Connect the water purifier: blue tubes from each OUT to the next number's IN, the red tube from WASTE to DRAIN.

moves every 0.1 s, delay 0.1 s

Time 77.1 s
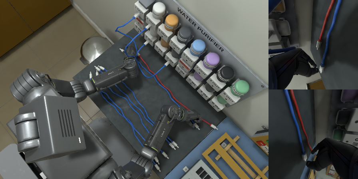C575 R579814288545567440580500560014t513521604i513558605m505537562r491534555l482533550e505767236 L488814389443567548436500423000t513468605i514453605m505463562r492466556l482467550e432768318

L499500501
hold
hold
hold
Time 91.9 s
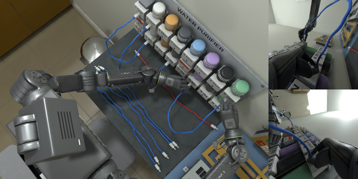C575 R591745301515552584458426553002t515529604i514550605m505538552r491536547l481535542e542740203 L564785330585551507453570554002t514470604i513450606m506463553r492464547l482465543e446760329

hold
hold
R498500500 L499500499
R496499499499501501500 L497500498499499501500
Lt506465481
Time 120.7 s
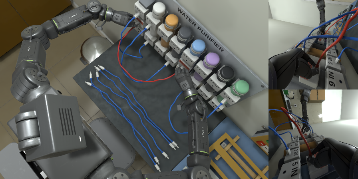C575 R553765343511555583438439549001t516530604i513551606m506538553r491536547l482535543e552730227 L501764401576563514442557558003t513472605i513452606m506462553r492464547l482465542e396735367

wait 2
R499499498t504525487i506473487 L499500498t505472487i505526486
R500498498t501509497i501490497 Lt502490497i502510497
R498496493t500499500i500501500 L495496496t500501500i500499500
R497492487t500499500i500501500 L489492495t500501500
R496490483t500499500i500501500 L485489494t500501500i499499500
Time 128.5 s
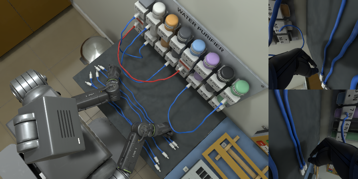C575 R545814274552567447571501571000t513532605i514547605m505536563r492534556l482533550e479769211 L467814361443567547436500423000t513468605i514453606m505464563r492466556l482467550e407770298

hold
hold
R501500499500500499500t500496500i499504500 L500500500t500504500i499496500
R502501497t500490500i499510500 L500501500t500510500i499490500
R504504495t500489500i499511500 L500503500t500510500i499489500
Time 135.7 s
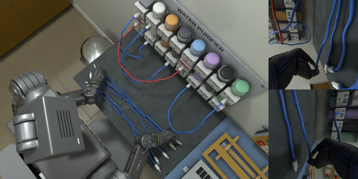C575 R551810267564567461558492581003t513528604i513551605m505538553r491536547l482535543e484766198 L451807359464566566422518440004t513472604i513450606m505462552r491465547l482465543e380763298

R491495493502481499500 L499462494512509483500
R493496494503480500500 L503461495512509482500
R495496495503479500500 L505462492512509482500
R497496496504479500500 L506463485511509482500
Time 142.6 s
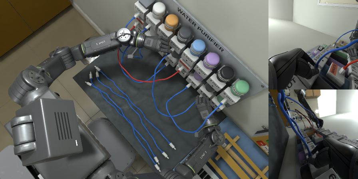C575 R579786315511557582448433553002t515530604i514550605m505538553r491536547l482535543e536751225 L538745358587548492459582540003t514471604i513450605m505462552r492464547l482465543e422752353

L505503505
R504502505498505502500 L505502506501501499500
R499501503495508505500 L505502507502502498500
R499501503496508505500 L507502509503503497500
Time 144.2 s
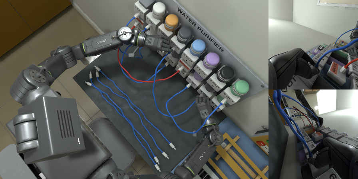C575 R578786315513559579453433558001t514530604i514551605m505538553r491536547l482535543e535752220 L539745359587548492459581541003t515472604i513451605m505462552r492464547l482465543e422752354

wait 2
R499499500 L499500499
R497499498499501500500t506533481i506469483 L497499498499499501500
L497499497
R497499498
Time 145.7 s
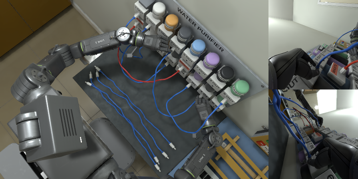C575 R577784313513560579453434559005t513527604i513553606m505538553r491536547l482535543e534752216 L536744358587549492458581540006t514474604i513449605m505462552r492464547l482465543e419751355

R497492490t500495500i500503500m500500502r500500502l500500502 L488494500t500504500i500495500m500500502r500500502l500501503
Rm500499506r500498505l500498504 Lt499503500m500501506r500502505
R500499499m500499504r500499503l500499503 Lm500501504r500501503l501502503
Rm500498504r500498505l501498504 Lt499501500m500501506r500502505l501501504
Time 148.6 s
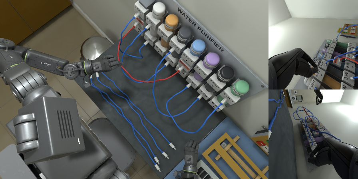C575 R569798263552557564472440575000t513532605i514547605m506536562r492534555l482533550e500754180 L481746343578543545443578525000t513466603i514457604m505463558r492466552l483467547e363729350

R479486497487519497500 L465534494502483507500t500502501i499497501m500500504r500500502l500500502
R480486498488519497500 L467535495502483507500r500499503
R481486498488519497500 L468535495502483507500
R481488497488519497500 L469535495501483507500r500500502l500500501
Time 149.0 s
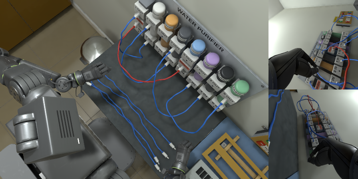C575 R563794262565562544487452587000t513532605i514547605m506536562r492534555l482533550e493750173 L470757342566547559434573516000t513468604i514454605m505464561r492466554l482467549e359729344

R480491497488520497500 L471535498501484509500i500499500l500500501
R480495496489520498500 L474536500501485511500e494508480
R479500496490521499500 L478538504501487513500
R480504496490521500500 L482539507500488515500
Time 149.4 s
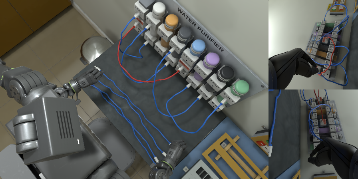C575 R556791260574565518508465594000t513532605i514547605m506536562r492534555l482533550e489746169 L460770342548552571424565503000t513468604i514453605m505463562r492466555l482467550e355732335

R479509496491522501500 L486540511500490517500l500501500
R479513495492522501500 L489540514499491518500
R479517495493522502500 L492541516498492520500
R479520495494522502500e457519533 L495542518498493521500
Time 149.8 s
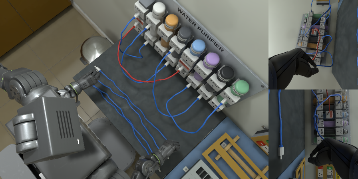C575 R548795257575566491533475591000t513532605i514547605m506536562r492534555l482533550e479751174 L454784346527559576413549493000t513468604i514453605m505463562r492466556l482467550e355736330

R479522495494522503500 L496543518497494522500
R481524494493522503500e470514532 L497542518497495523500
R483524494493520504500e485512527 L497540514497497521500
R486525495492517505500e498511520 L497537509497499519500
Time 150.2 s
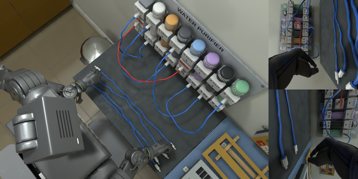C575 R541803255566567466557484580000t513532605i514547605m506536562r492534555l482533550e464757186 L452800353504566575404523485000t513468604i514453605m505463562r492466556l482468550e360743328

R490523495492513506500e508510514 L497531503498501516500
R494521496492509507500e514509510 L497524499498502513500
R497517497494506506500e515507506 L497517497498502510500
R498513498495504505500e513505504 L497512497499502507500
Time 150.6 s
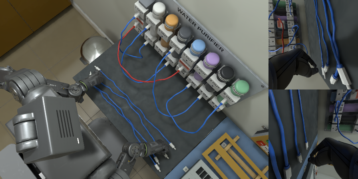C575 R537811252554567449570497571000t513532605i514547605m506536562r492534555l482533550e467761192 L450812354492567574401503486000t513468604i514453605m505463562r492466556l482468550e365747328

R499508499 L498507498
hold
hold
hold
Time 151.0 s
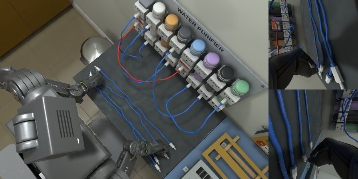C575 R536813252552567447572500570000t513532605i514547605m506536562r492534555l482533550e469762193 L449813353491567574401500487000t513468604i514453605m505463562r492466556l482468550e365748328

hold
hold
R501500500 L501500500
R502501500 L502500500
L502500500
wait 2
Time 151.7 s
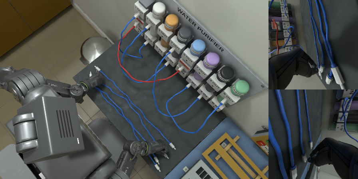C575 R537814252552567447572500570000t513532605i514547605m506536562r492534555l482533550e469762193 L450814353491567574401500487000t513468604i514453605m505463562r492466556l482468550e365748328

hold
Rt499495500i499505500 L500501500t499506500i499495500
R500502499t500490500i499510500 L500502500t500510500i499490500
R500504499t500490500i499511500 L501503500i499491500
R500505499 L501505500
R500507500i500503500 L501507500
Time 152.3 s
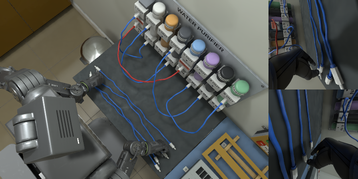C575 R537814252552567447572500570009t513524605i513555605m506536562r492534555l482533550e469762193 L450814354491567574401500487009t513476604i513445605m505463562r492466556l482468550e366748328

R500508500 L501509499t500501500
R500509500 L500509499499499500500
R500509500 L500509500
R500508500 L501508500
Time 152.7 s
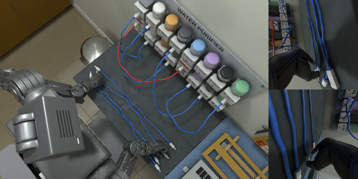C575 R537817252552567447572500570013t513521605i513558605m506536562r492534555l482533550e470762194 L450817353490567574401500487012t513478604i513443605m506463562r492466556l482468550e367750327

R500507500 L501507500
R500504499500501500500
R500502499 L500502500
hold
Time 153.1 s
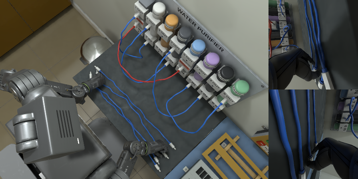C575 R537820252552567447572500570013t513521605i513558605m506536562r492534555l482533550e470763195 L450820354490567573401500487012t513478604i513443605m506463562r492466556l482468550e368751326

hold
hold
Rt500507500i500495500 Lt500495500i501505500
hold
Rt500507500i500495500 L500499500i500505500
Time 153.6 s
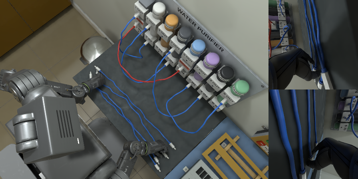C575 R537820252551567446572500569007t513526605i513555605m506536562r492534555l482533550e470763195 L450820354490568573401500487008t513475604i513447606m506463562r492466556l482468550e368751326

Rt500506500i500495500 Lt500496500i500505500
Rt500502500i501495500 Lt500498500i500505500
Rt500504498i500496499 Lt500497499i501504499
Rt501509497i501492497m500500499r500500499l500500499 Lt500492497i501508497m500500498r500500498l500499499
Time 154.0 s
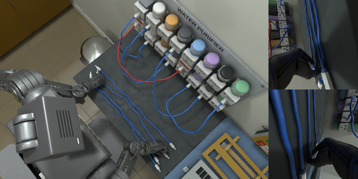C575 R537820252551567446572500569004t513528605i513553606m506536562r492534555l482533550e470763195 L450820354490568573401500487005t513474605i513449606m506463562r492466556l482468550e368751326

Rt502514495i502488496m500500497r500500497l501500498 Lt501487496i502511495m500500497l501500498
Rt501513496i502489496 Lt501488496r500500497
Rt501513496i502488496m500500497l501501498 L499499500t501488496i502511496m500500497l501500498
R501499500m500500497r500500498l501500498 Lr500500498l500500498
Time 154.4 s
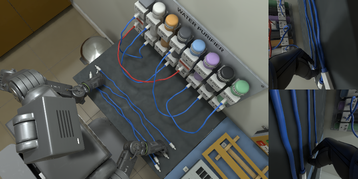C575 R537820252551567446572500569002t513529605i513552605m506536559r492534553l482533548e470763195 L450820354490568573401500487004t513473604i513450605m506463559r492466553l483467548e368751326

Rr500500498 Lm500500497r500500498l500500498
Rm500500497r500500498l500500498
Lm500500497r500500498l500499498
Rm500500497r500500498l500500498
Lm500500498r500500498l500499498
hold
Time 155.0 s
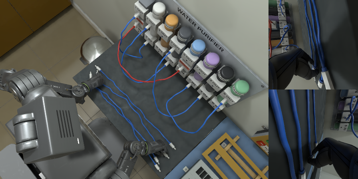C575 R537820252551567446572500569002t513529605i513552605m506537554r492534550l482533545e470763195 L450820354490568573401500487004t513472604i513450605m506463555r492466550l482466545e367751327

Rm500501499r500501498l500501499 Lt502489497m500499498r499499498
R500498499500499500500 L500498500501500499500
R500495500501499499500 L500494500501499497500
R501490501503498497500 L501489501501498494500
R502484502505497496500 L502484501502497490500
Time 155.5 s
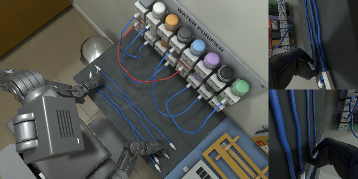C575 R537819252552567447572500570003t513529605i513552605m506537553r492534548l482534543e470763194 L450819354491567573401501486004t513473604i513450605m506462553r491465548l482466544e367750326

R503479503506495495500 L502478501503497487500e492494499
R504474504506493494500 L501472500504496483500e489491498
R507473506507490494500 L496466495503497481500
R509473509507486495500 L491461488504499479500
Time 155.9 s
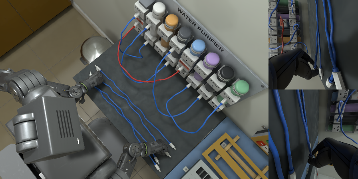C575 R538812254558567454568491573003t513529605i513552605m506537553r492535548l482534543e470761190 L451812354498566575403516483004t513473604i513450605m506462553r491465548l482466544e364748326

R511475511506482496500 L487458482504501478500
R511477512505480496500 L487457477504502478500
R511481510505478498500e534484473 L493458475504503480500
R510484508505478499500e537480471 L503461474504503482500
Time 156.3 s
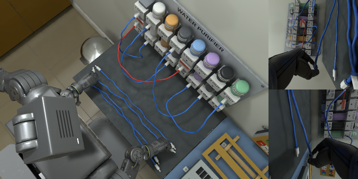C575 R542802259571566474549481585003t513529605i513552605m506537553r492535548l482534543e479756180 L447795348517561577412544484004t513473604i513450605m506462553r491465548l482466544e355739325

R509487503504477500500 L517464474504504485500
R508490499504478501500 L532467475503505487500
R507493496504478502500 L542468475502505490500
R506495495504478503500 L548469476502506491500
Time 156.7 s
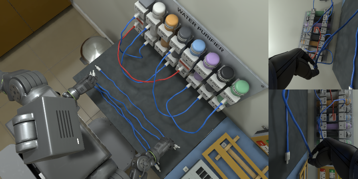C575 R545798260574567498524477594003t512529605i513552605m506537553r492535548l482534543e492746170 L454783339531554578420560490004t513473604i513450605m506462553r491465548l482466544e356742321

R507495496504478503500 L550470476501508492500
R509496499504479503500 L552469478500510492500
R513497502505481503500 L552469480499513492500
R517498505505483504500t503513496r500501499l500501499 L551468483498517492500e528522507
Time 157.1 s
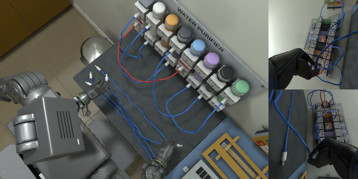C575 R547796260570569518502473596003t512529605i513552605m506537553r492535548l482534543e498739165 L470773331541550576425566497004t513473604i513450605m506462553r491465548l482466544e363750316

R519498508506485504500 L548469487497520493500e528517517
R521499511506488504500 L544470491496522495500e527513526
R522500514506490504500 L541471493495523496500e527509532
R523500514506492504500 L539472494495523496500e529505538
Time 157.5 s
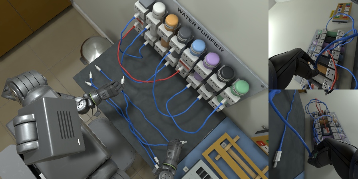C575 R554796263562570536485466593003t513529605i513552605m506537553r492535547l482535543e502740166 L488762326560548564431572509004t512473604i513450605m506462553r491465548l482466544e372757319

R523500515506492504500 L538473494495523496500e532501544
R523500514506492504500 L537473495495523496500e536497549
R524500515506492504500 L538474496495523496500e539492551
R524500516506491504500 L539475498495523496500e542488551
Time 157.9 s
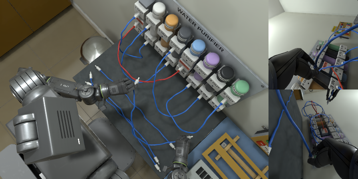C575 R562796268554570547477458588003t513529605i513552605m506537553r492535547l482535543e505745172 L502752322577548542439576523004t512473604i513450605m506462553r491465548l482466544e384758333

R526499520505489504500 L542477502495523497500e545483549
R528498525505487503500 L546480508495523497500e547479546
R531496531505484503500 L549484517496521497500e547478540
R532494537504481502500 L550491527497518498500
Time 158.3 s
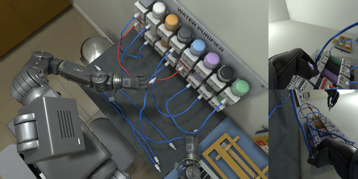C575 R573796277542568560466450580003t513529605i513552605m506537553r492535547l482535543e517751186 L520744322587546514452580535004t512473604i513450605m506462553r491465548l482466544e404751354

R529489538503480502500 L548498534498514498500
R524482535502482501500 L544503536499511499500
R518478528501486501500 L538504533499508499500
R512477521500489500500 L531504527499505499500
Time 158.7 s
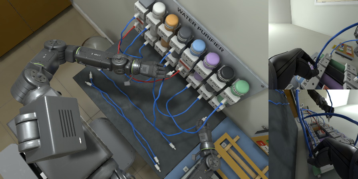C575 R582793289527566570452446569003t513529605i513552605m506537553r492535547l482535543e529751200 L536743331589545499459582540004t512473604i513450605m506462553r491465548l482466544e415747359

R508481514500493500500 L523504520499503499500
R505486509500495500500 L515503514500502500500t503488496r500499499l500499499
R502491505 L508502508500501500500
R500494503 L503500504
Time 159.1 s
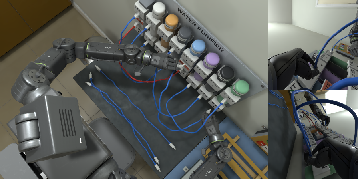C575 R586786296518566573445446563003t513529605i513552605m506537553r492535547l482535543e537747208 L546745340589544493462583542004t513473604i513450605m506462553r491465547l482466543e425746360

hold
hold
hold
hold
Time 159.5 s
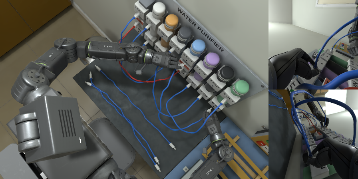C575 R586786296518566573444446563003t513529605i513552605m506537553r492535547l482535543e537747208 L547745340589544493462583542004t513472604i513450605m506462553r491465547l482465543e425746359

hold
R498499500
R497499500 L497499500
hold
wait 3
